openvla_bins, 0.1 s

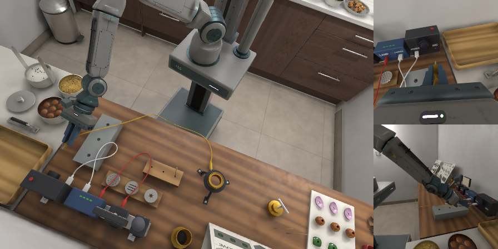R -428 58 787, -46 88 10, -87 -47 11, 11. Base. Camera 881, 14 -46 -88

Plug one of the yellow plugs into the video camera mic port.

119 140 127 129 124 121 0 128 128 128
